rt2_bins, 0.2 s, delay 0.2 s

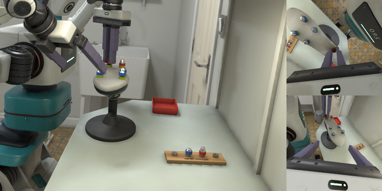R 256 -299 250, 38 67 -64, 89 -44 7, 128. L 295 -48 224, 0 0 -100, -81 58 0, 17. Base. Camera 461 -1227 450, -3 96 -28, 100 6 8

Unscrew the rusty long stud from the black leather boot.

0 128 128 128 128 128 128 0 128 128 128 128 128 128 199 128 128 128
